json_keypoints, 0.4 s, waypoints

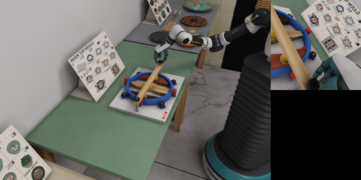R 519 -470 118, 0 0 -100, 94 -33 0, 19, tips 13 23 124, 17 68 125, 6 45 70, -10 41 62, -22 40 56. Base. Camera 1298 706 970, -35 -70 -61, -89 46 -1
{"arm": {"points": [519.1, -469.6, 238.2, 500.4, -463.1, 118.3, 537.1, -476.1, 118.2], "thumb": [12.9, 22.5, 124.0], "index": [16.9, 68.1, 125.3], "middle": [6.1, 44.8, 69.6], "ring": [-10.1, 41.2, 62.0], "little": [-21.7, 40.4, 55.7]}, "base": [0.0, 0.0, 0.000]}

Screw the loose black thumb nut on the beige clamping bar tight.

{"arm": {"points": [519.2, -469.8, 238.3, 507.8, -465.8, 118.3, 530.2, -473.7, 118.3], "thumb": [0.1, 34.0, 124.1], "index": [29.8, 56.6, 124.9], "middle": [6.1, 44.8, 68.7], "ring": [-10.2, 41.1, 61.6], "little": [-21.2, 40.4, 55.3]}, "base": [0.0, -0.1, 0.000]}
